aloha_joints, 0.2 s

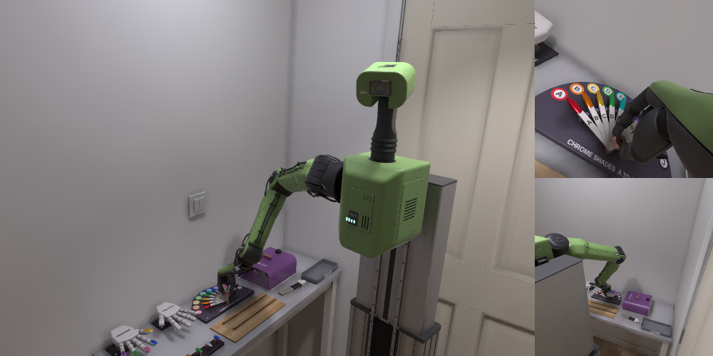R joints -58 62 97 -49 130, 138 -566 61, 0 0 -100, 20 -98 0, 0, tips 5 36 124, 25 56 125, 7 45 71, -10 41 64. Torso joints 863. Base. Camera 946 558 902, -64 -72 -26, -75 66 3
[-1.016, 1.082, 1.690, -0.855, 2.264, 0.00, 0.005, 0.036, 0.124, 0.025, 0.056, 0.125, 0.007, 0.045, 0.071, -0.010, 0.041, 0.064, 0.863, 0.000, 0.000, 0.000]

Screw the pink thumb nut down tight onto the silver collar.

[-1.017, 1.082, 1.691, -0.855, 2.265, 0.00, 0.013, 0.041, 0.123, 0.020, 0.052, 0.123, 0.007, 0.044, 0.071, -0.010, 0.041, 0.063, 0.863, 0.000, 0.000, 0.000]
